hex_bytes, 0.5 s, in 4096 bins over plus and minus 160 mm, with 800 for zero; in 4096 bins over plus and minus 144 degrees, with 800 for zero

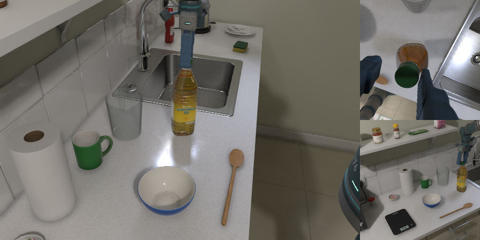R 40 391 877, 1 100 0, 12 0 99, 60. Camera 1573, 3 59 81, 100 -4 0

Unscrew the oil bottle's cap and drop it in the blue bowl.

7FC8008097FF7FC800C71
